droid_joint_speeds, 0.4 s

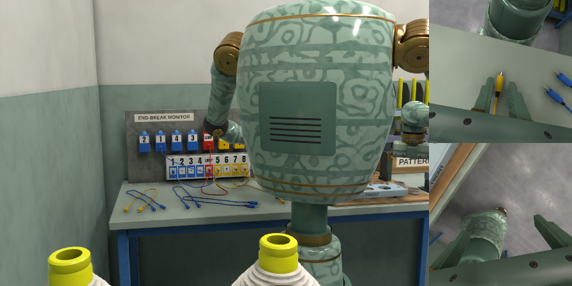R joints 36 49 -57 115 88 -110 90, 363 -242 133, 0 0 -100, 0 -100 0, 110. L joints 35 32 -58 76 107 -105 -82, 343 183 28, -44 -29 -85, -56 83 1, 24. Torso joints 415. Base. Camera -1039 -239 470, 88 45 -17, 45 -89 -1

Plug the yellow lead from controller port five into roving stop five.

[0.00, 0.00, 0.00, 0.00, 0.00, 0.00, 0.00, 0.00, -0.03, -0.04, 0.02, -0.09, -0.05, 0.07, -0.10, 0.78, 0.000, 0.000, 0.000, 0.000]
